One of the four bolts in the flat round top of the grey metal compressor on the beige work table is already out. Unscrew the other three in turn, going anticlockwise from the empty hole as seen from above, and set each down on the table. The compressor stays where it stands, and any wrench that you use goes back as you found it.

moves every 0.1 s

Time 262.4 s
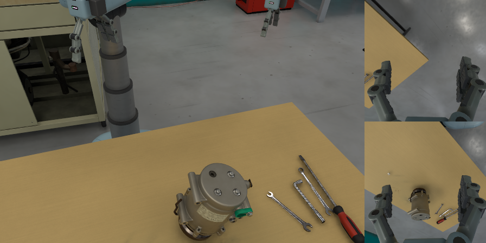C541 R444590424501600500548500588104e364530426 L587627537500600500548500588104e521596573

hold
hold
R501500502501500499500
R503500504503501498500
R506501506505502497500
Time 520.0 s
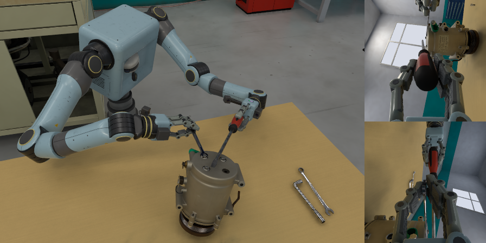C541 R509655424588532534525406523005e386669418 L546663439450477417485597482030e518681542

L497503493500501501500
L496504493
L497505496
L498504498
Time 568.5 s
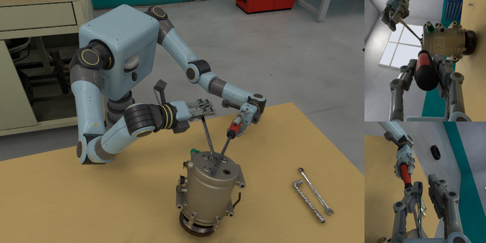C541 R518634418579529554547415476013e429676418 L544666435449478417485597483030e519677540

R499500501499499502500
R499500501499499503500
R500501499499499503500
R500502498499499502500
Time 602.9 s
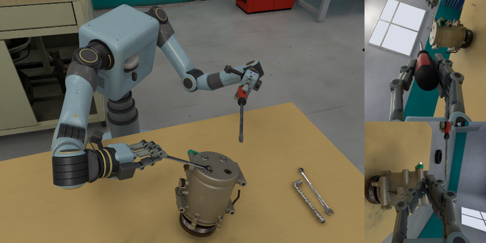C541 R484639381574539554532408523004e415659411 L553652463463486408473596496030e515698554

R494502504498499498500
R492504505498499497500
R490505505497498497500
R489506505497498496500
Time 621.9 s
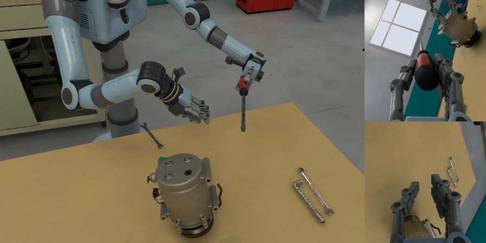C541 R516647424563576512576442471023e418643449 L553642463463486408473596496030e515622561

R493463435502536514500
R488462438503539512500
R483467444506542511500
R479478450509544510500
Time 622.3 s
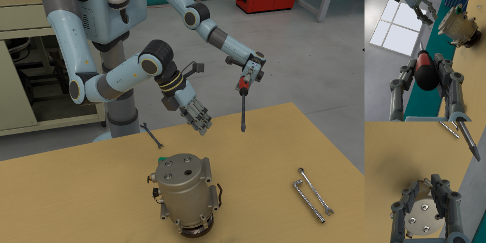C541 R512633399549587487559457431023e429631440 L553642463463486408473596496030e515622561

R476501462513545510500
R476522474515543509500
R479530485513536507500
R484525492510526505500
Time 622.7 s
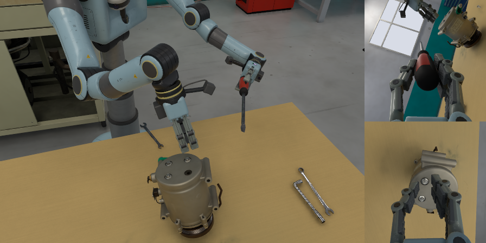C541 R503636387530594483518476405023e432626438 L553642463463486408473596496030e515622561

R491515497505514503500
R497506500502505502500
hold
hold
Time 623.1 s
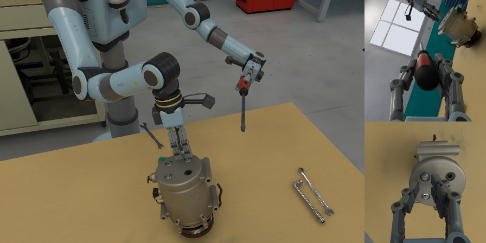C541 R500641385523596484501484401023e432626438 L553642463463486408473596496030e515622561

hold
R502503501499500499500
R505506501499500498500
R505509500
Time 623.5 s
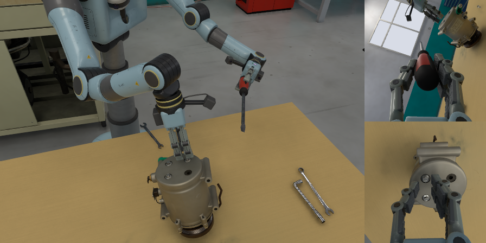C541 R501643385524596484501483402023e432627439 L553642463463486408473596496030e515622561

R504509499
R502508499
R501505500
hold
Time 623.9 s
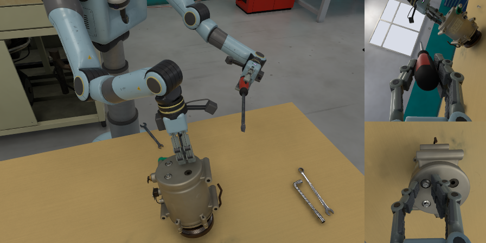C541 R503646385525595484501483402023e432627439 L553642463463486408473596496030e515622561

hold
hold
R500500500
R500501500500501499483
hold
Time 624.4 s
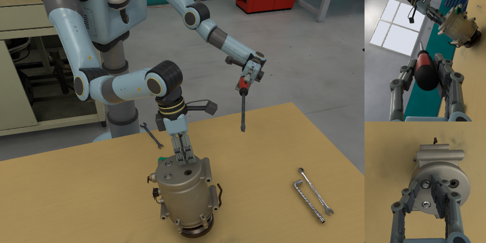C541 R503646385525595483501483402019e432627439 L553642463463486408473596496030e515622561

hold
hold
hold
hold
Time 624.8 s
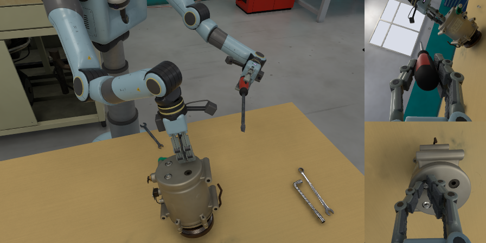C541 R503646385526595483500483402007e432628439 L553642463463486408473596496030e515622561

R499499501499496501500
R499499501495481503500
R500499501491464506500
R500499500488454508500
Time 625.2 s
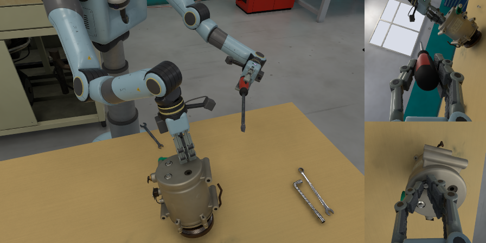C541 R503646385525595483532475409007e432628439 L553642463463486408473596496030e515622561

R500499500487452508500
R500499500487452508500
R500499500488455507500
R500499501493470505500
